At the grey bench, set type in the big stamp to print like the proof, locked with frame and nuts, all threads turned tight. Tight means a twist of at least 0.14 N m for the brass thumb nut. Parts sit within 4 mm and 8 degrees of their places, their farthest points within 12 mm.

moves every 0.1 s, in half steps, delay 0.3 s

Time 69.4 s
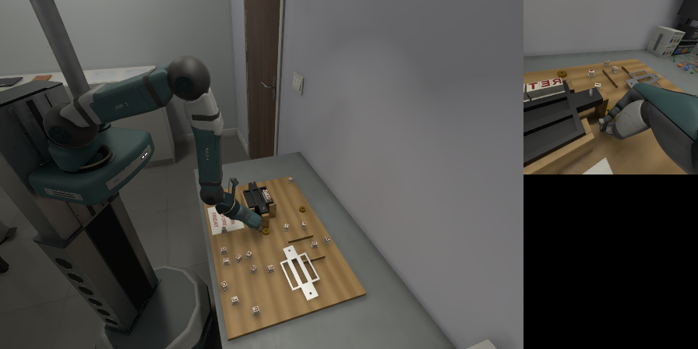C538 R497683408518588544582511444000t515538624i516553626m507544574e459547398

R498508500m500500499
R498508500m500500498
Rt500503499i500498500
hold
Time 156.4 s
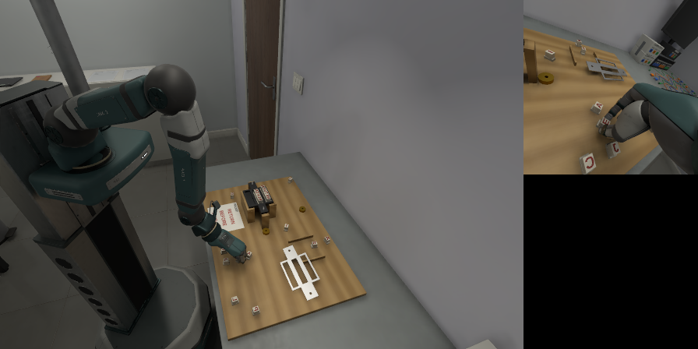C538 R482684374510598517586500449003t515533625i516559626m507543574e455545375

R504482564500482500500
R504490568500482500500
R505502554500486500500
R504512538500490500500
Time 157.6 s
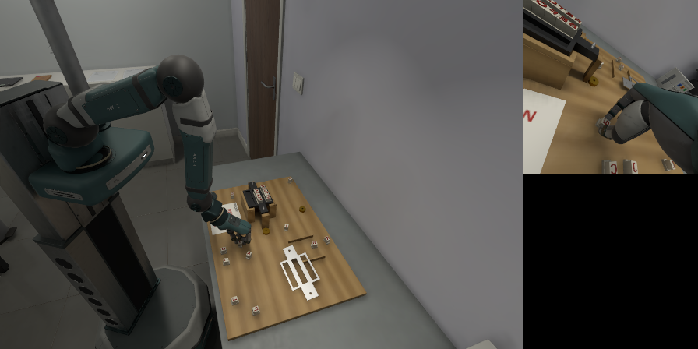C538 R483684389500600495600500497004t515532624i516558626m507543572e457543389

R494506505452444480500
R494508503451446474500
R492508503453454470500i500499499m500500499
R494504503470472479500t500501500i500499500
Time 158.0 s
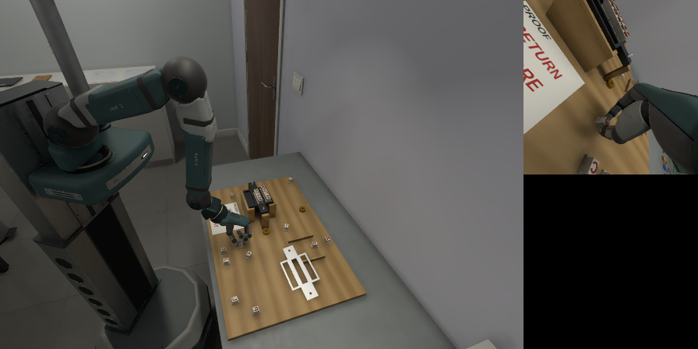C538 R483685389516592465591499540004t515532624i516558626m507543572e459548393

R498502500t500499500i500501500m500500501
Rt500496500i500503500m500500501
Rt500494500i499505500
Rt500493500i499509499m500500501
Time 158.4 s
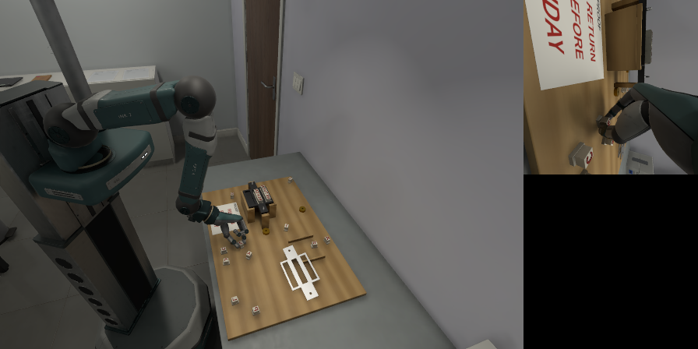C538 R483685389542576450577500564004t515532624i516559626m507543571e462557394

Rt500498501i499507500
hold
R500498500504504504500m499500501
R506494495526522516500
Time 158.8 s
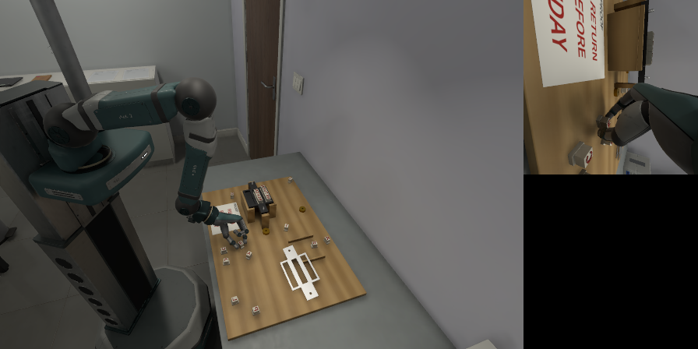C538 R483685389542576449577500563014t515526624i515565625m507543573e462557394

R509490493547546530500
R509488491557562531500
R507488491558568523500
R507492491557572513500
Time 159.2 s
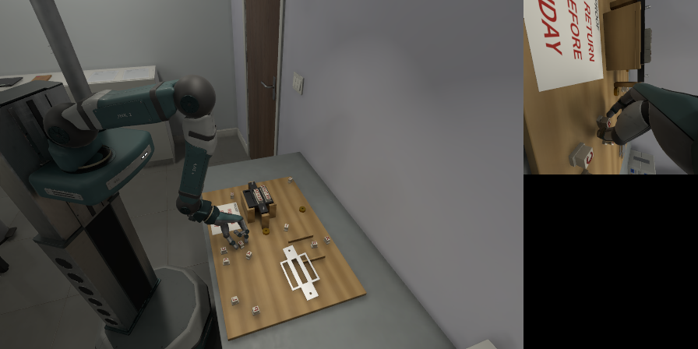C538 R484685389530584455584499554014t515527625i515568626m506543574e460550393

R505494489555576507500
R501496490554576499500
R497498490553576491500
R493504491552574481500
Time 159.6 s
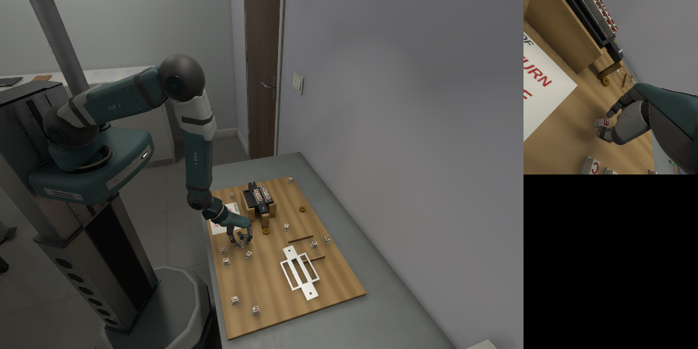C538 R484684388502599488600499506014t515527625i515568626m506543574e457543388

R491506491552572473500
R489508491553568465500
R489508493550560459500
R491506495531536471500
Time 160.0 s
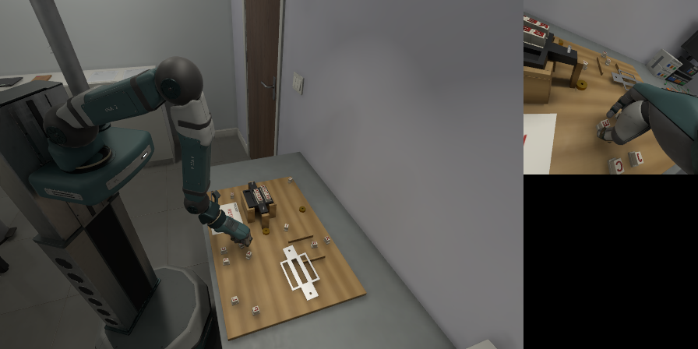C538 R484683388514596524588499452014t515527625i515568626m506543574e458548384

hold
R500500500502502498500
hold
R500500500
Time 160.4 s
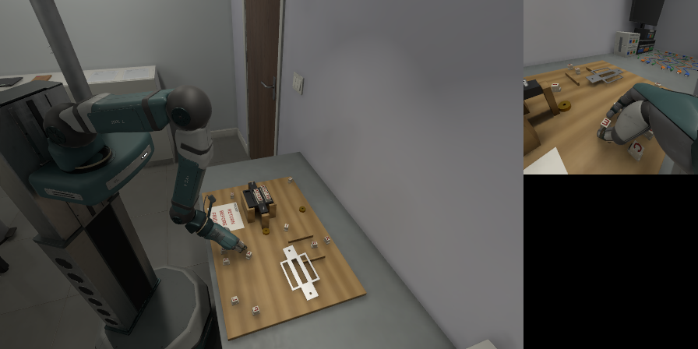C538 R483684387545580540566500425014t515527625i515568626m506543574e461559382

Rt501507500i501493500
hold
Rt500507499i500493499
Rt500502499i500497499
R500500500496498502500t500503499i500497499m500500499
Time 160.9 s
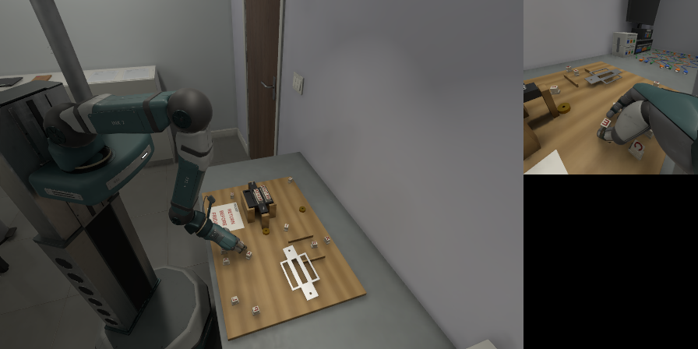C538 R483684387545580540566500425010t515529625i515565626m506543574e461559382

R502498502483482514500m500500498
R504498502466464527500
R506498503458454528500m500500498
R506498503458450524500
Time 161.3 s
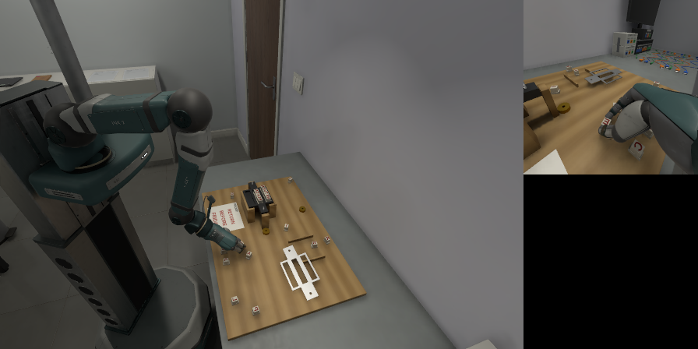C538 R483684387543582539568500427005t515532625i515561625m506543574e460557382

R504498504458448520500
R502500504457446514500t500502500i500498500
R502500504457444508500t500501500i500499500
R500500504460448504500t500499500i500501500
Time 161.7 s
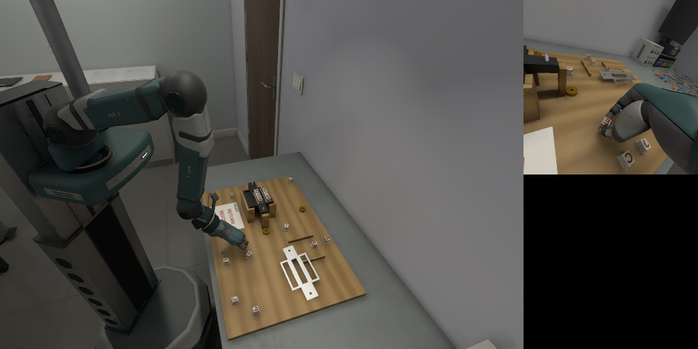C538 R483684387516596522589496454005t515532625i515561625m506544572e458547384

R500498504t500497500i500503500
R500496502498498500500t500504499i501497499m500500503
Rm500500501
R500492504502502500500
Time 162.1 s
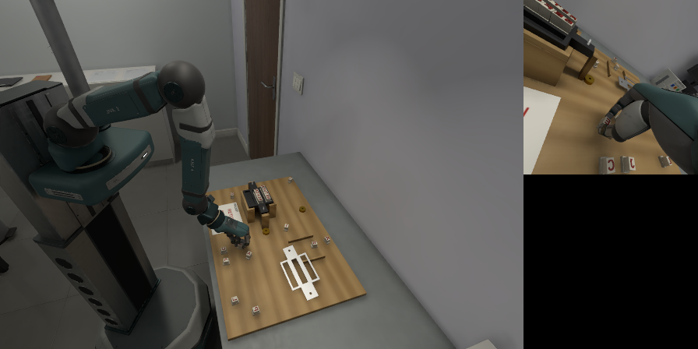C538 R483684387507600496599493491006t515531625i515562626m506544572e458546387

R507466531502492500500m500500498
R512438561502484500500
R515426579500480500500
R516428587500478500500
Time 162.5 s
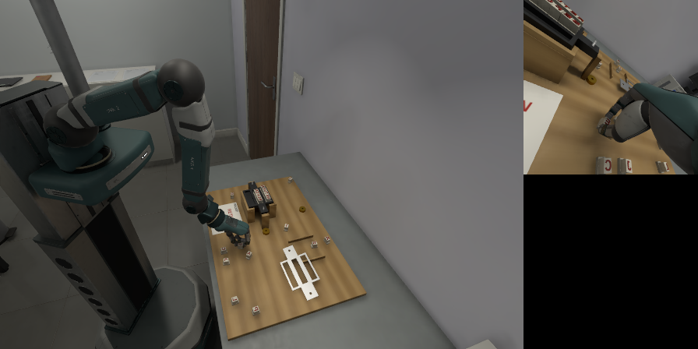C538 R483683388507600498599493490005t515533625i516561625m506544573e457542389

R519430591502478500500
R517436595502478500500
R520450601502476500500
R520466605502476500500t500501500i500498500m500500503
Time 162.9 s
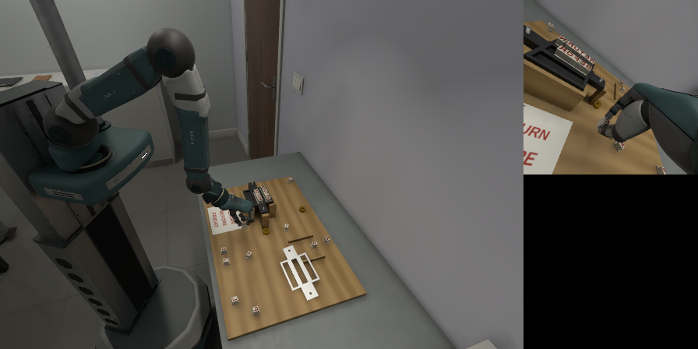C538 R487668404507600499600493505003t515534624i516560625m506544571e449527401

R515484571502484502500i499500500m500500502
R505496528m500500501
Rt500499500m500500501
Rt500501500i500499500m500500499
